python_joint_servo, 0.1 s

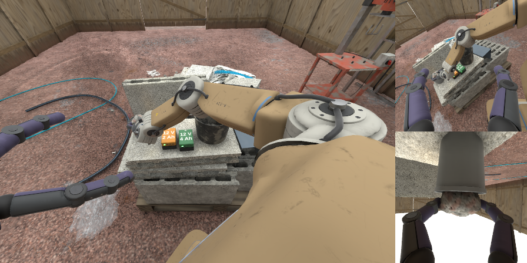R joints 81 17 -128 57 -18 -50 58, 681 -328 743, 85 -33 -41, 36 93 0, 68, tips 0 -45 146, 0 40 146. L joints 90 20 -48 136 -67 -14 -161, 294 -69 1090, 19 -91 -38, -96 -9 -26, 126, tips 0 75 146, 0 -74 147. Torso joints 390. Camera 85 -64 1260, 44 -55 -71, -78 -63 0
right.servo_j([1.421, 0.296, -2.235, 0.996, -0.319, -0.871, 1.009])
right.gripper.move(0.068)
right.move_thumb(0.000, -0.045, 0.146)
right.move_index(0.000, 0.040, 0.146)
left.servo_j([1.569, 0.343, -0.833, 2.366, -1.165, -0.243, -2.814])
left.gripper.move(0.126)
left.move_thumb(0.000, 0.075, 0.146)
left.move_index(0.000, -0.074, 0.147)
torso.move(0.390)

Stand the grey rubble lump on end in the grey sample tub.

right.servo_j([1.391, 0.282, -2.257, 0.981, -0.272, -0.912, 1.001])
right.gripper.move(0.053)
right.move_thumb(0.000, -0.016, 0.140)
right.move_index(0.000, -0.002, 0.133)
